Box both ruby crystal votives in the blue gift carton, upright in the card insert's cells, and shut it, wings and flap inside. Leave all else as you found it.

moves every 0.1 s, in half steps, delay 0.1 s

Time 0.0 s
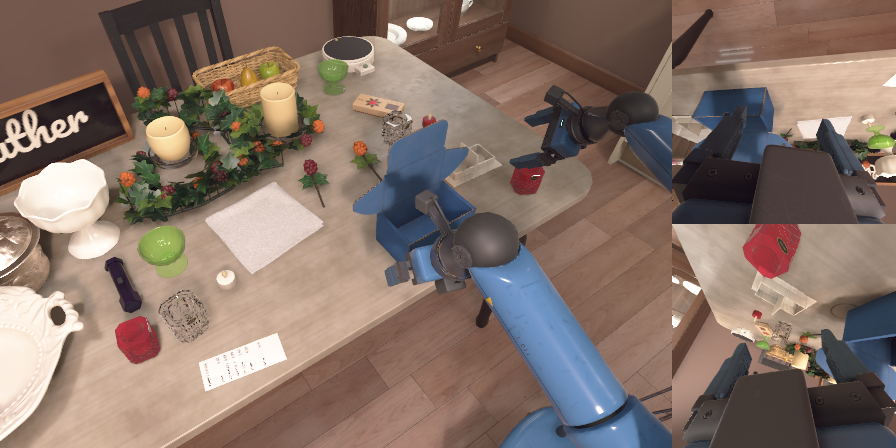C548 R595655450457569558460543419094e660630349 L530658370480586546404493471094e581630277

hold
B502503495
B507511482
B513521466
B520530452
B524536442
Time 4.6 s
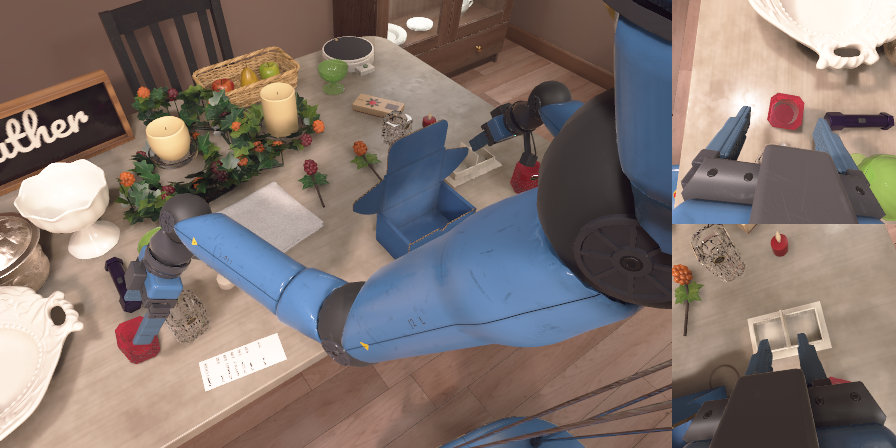C548 R581673473472582551589502546035e626624368 L408671357446581475457500590084e503618323

hold
L500500500
hold
R500502502 L498502500
R499514508498500500500 L492514499
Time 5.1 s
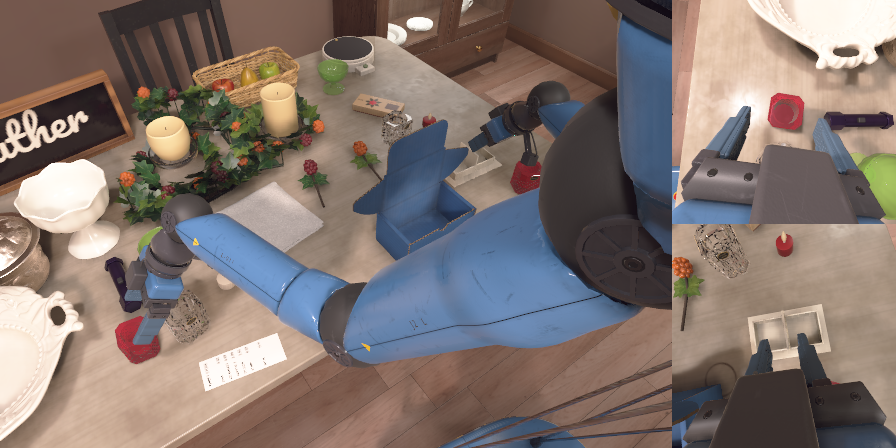C548 R581673473472582551587500549035e626623369 L409671357446580475458500591084e503619323

R495528516 L484530497
R488546527 L476550496
R484558531500502498464 L471560492500500500460
R486548527 L477554492502500500460
R489530517500500500500 L486536495502500500460
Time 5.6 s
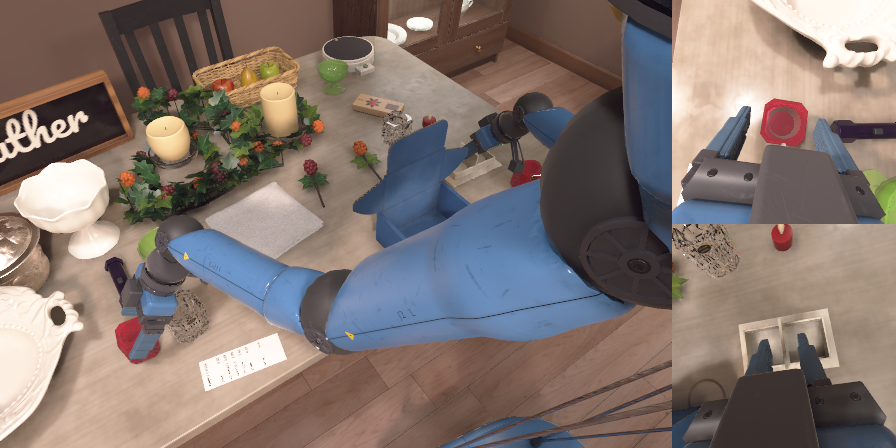C548 R578684479473582550588500548035e623620376 L403683356446580474458500591084e498615325

R494514506 L494516496
L500502498500500500460
L502496500500500500460
R502498500 L500496500500500500490
L500496500500500500490
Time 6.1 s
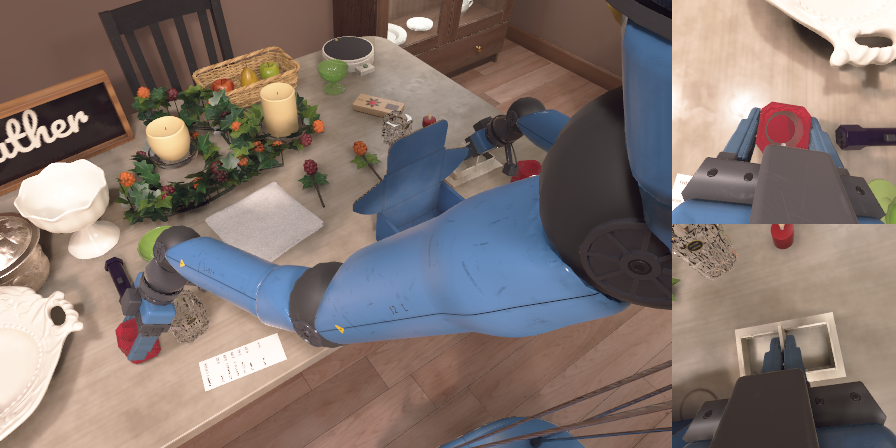C548 R577687481472582550588500548007e621617380 L402687355446580475458500591060e495613326

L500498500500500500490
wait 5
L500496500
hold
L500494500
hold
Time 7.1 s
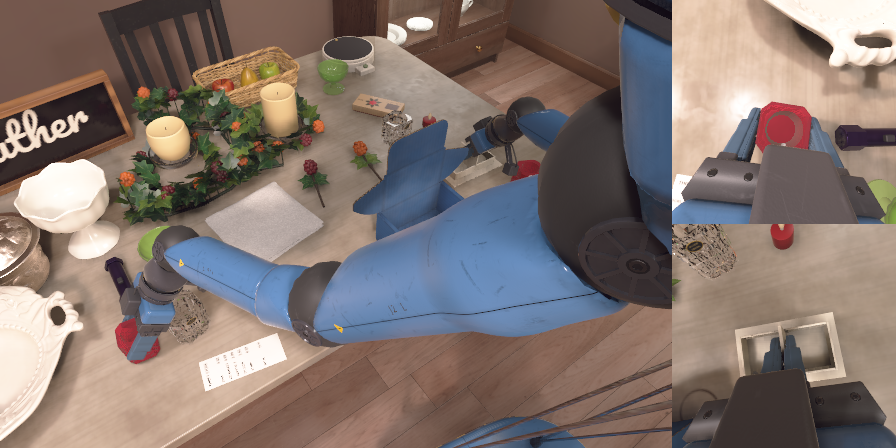C548 R577687481473582550588500548007e621617380 L401687355446581475458500591060e495613326

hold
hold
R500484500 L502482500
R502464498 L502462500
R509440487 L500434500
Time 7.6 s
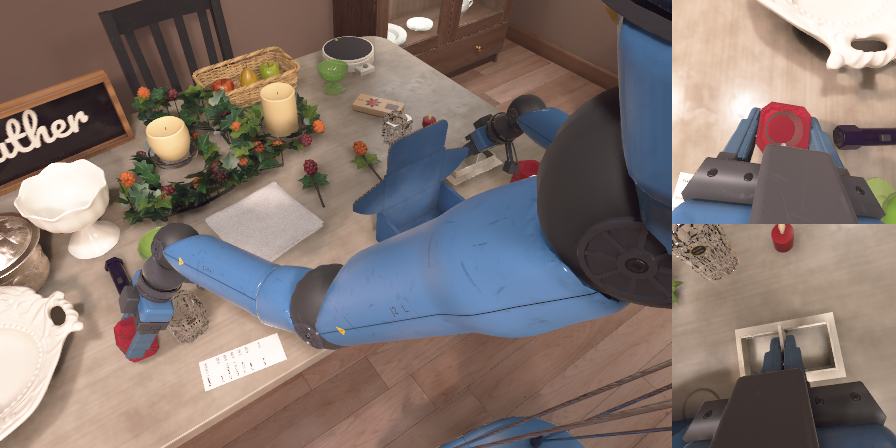C548 R577685481473582550588500548007e621618380 L401684355446581475458500591060e495613326

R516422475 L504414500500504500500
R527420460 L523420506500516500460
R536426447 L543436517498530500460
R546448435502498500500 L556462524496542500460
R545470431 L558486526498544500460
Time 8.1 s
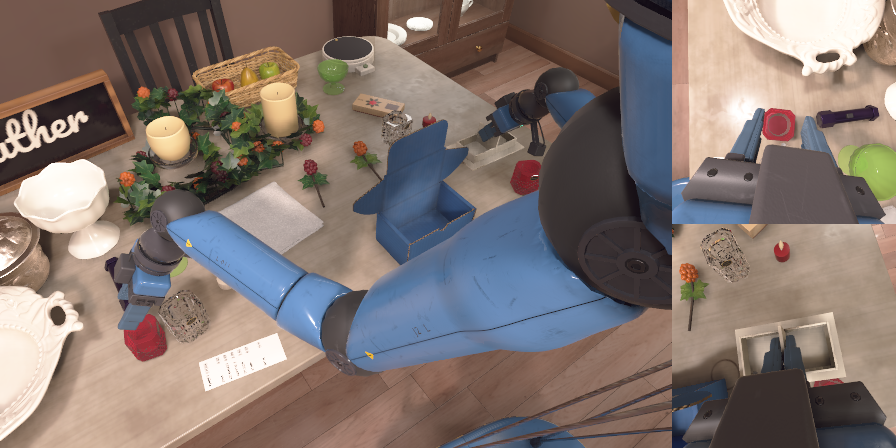C548 R584665471472582550587500548007e626624368 L408664358442580484474500596047e504620321

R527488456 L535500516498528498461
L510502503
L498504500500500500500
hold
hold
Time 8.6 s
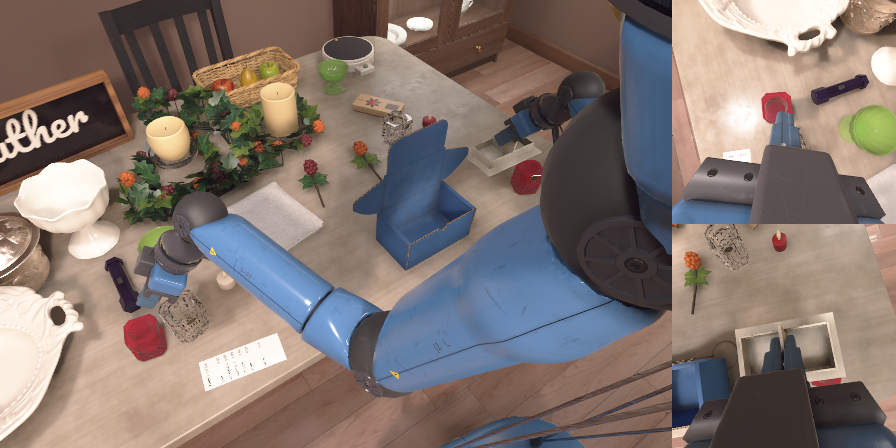C548 R589663463472582550587499549007e631627359 L414664361441580493490501599000e512624316

hold
R511496485 L500500498500496500540
R518492471 L498506498500492500540
R522490448502498500500 L496510496502488500540
R521486428504498500500 L496514494502484498540
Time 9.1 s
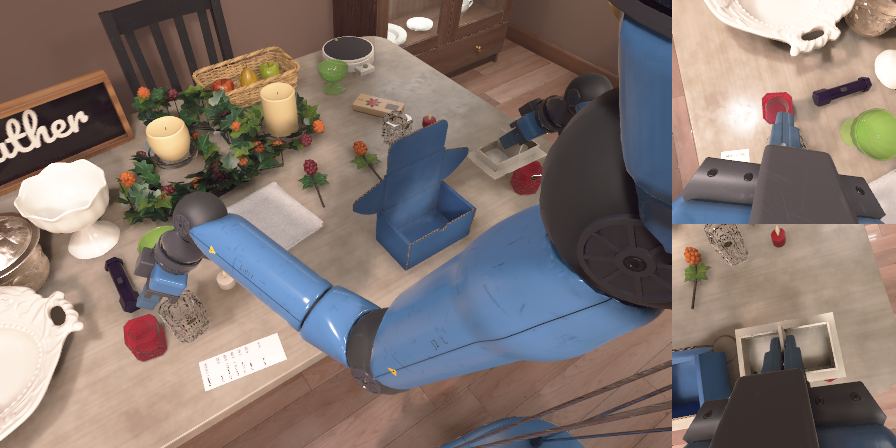C548 R591661459472582551587499549007e632628356 L413665360441580490486501599000e511623317

R494488418504498500500 L494518494502480498540
R460490419504498500500 L494520494502478498540
R433496431 L494518494502480498540
R418498444502498500500 L494514496500484498534
R412500450502496500500 L498512498500488500500
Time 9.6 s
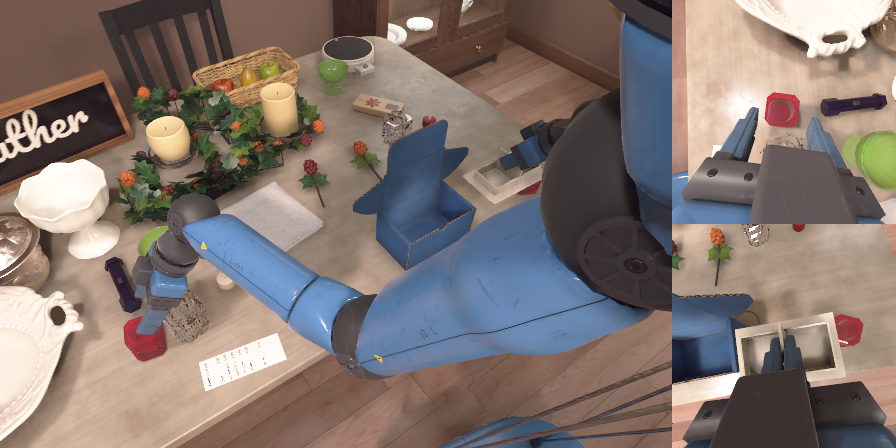C548 R583659438472580553586497550007e637630339 L412670359445582481468500595072e507621320

R410500450502496502500 L500506500502492500500
R412498450502498502500
R414498450502498500500
R416500452502498500500
R423498457502498502500
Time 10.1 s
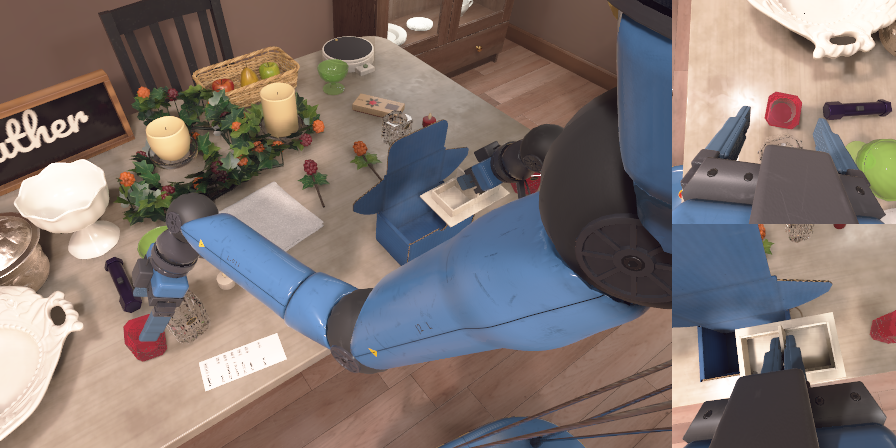C548 R558659424471579555585495552007e634630340 L411671359447582479463500593085e505620321

R442500468
R462500479500498500500
R483498489
L500498500
hold
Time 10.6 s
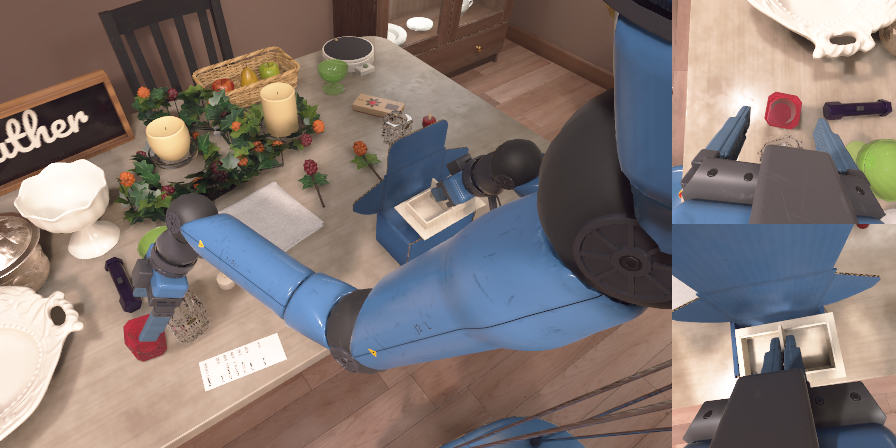C548 R546659418470578555585495553007e629630342 L411671359447582479463500593085e505620321

hold
R500500500
hold
L500500500
L500502500
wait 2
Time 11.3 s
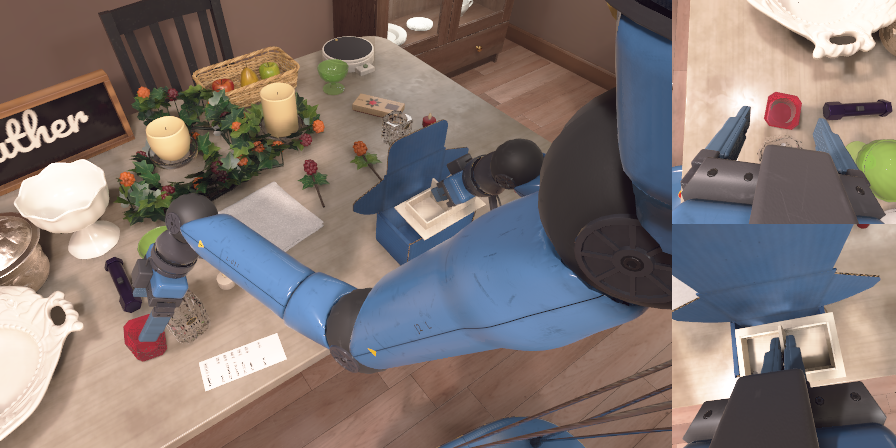C548 R546659418470578555585495553007e629630342 L411671359447582479463500593085e505620322

hold
R489504509506500500500 L494514496
R479510518510500499500 L488530495498502500500
R479516518508500499500 L479548491
R483520513506500500500 L473560490
R490518505 L479552491
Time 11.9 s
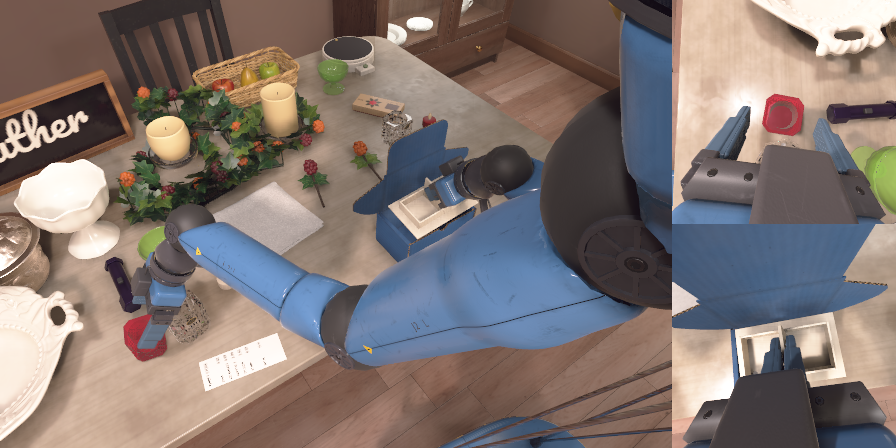C548 R543661420471575559585492553007e627629343 L408678358446582479464500593085e503619322

R496516496 L488532495502500500460
R500516496496500500500 L496514496502500500460
R500518498490500503500 L498502498500502500460
R498520502484500503500
R500528506480500501500 L500500500500500500460
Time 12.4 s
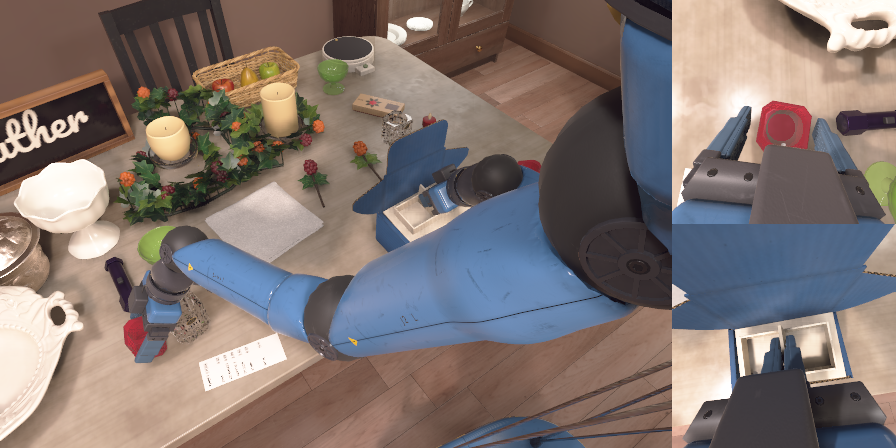C548 R541666421470576557585494553007e626629344 L405686356446582479464500593075e499616324

R500542506486498499500 L500500500500498500460
R500556504492498499500 L500500500500500500490
R500562500496500500500 L500500500500500500490
R500558500 L502500500500500500490
R500544500
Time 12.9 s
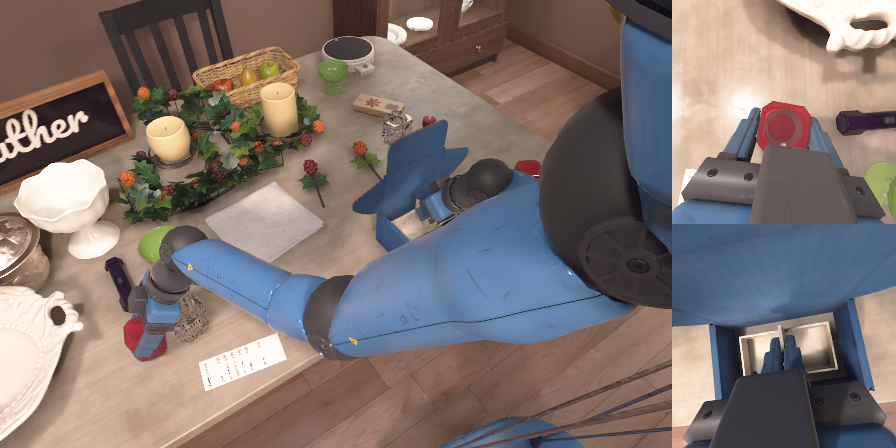C548 R541680422470582548584500553007e624629347 L405686356447582479464500593060e499616324

R502526500500500500519
R502512498 L500500500
hold
hold
hold
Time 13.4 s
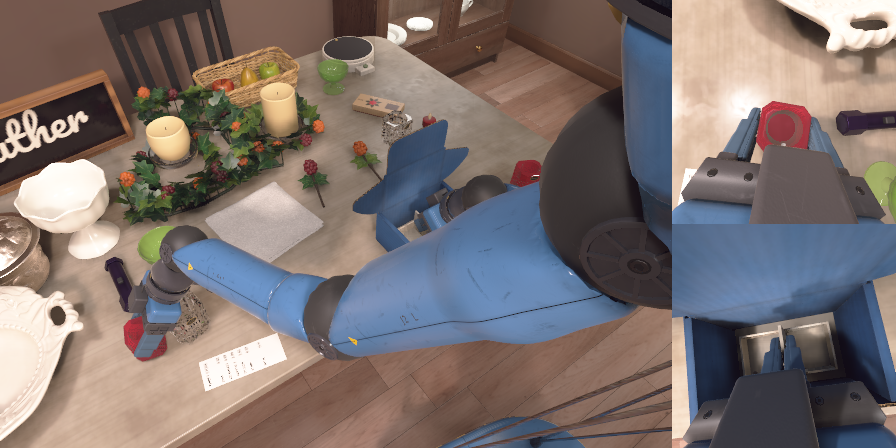C548 R541687422470582548585500553009e623628347 L405686356446582479464500593060e499616324

hold
hold
hold
R500482500 L500484500
R502462498 L500462500
R506436496 L498430502
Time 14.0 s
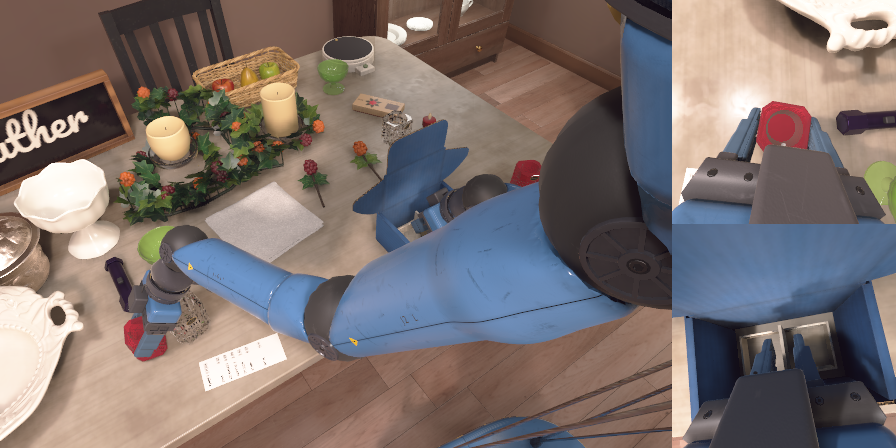C548 R541685422470582548585500553026e623629347 L405685356447582479464501593060e499616324

R516418499500502500540 L506408502500502500500
R543424515500508500540 L531410510500518500500
R570442531500514500540 L556428520498534502500
R589470542500518500540 L574456527498546502500
R598494549500520500540 L582478530498552500500
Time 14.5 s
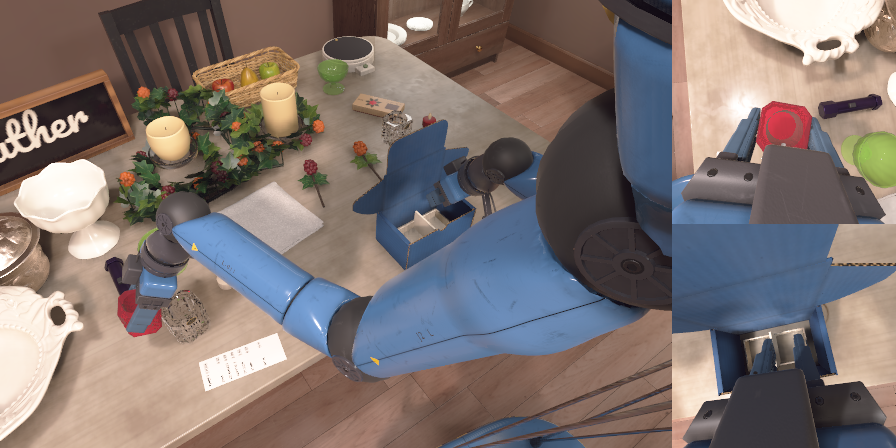C548 R550667425472582550587500549031e627629345 L411665359444582486477501597061e508622319

R600506551500520500538 L586488530496552500500
R598510549502520500500 L586490532496554500500
R598510547502520500500 L586490532498554500500
R598512547500520498500 L588490532498554500500
R600512549500520498500 L590490532498554502500
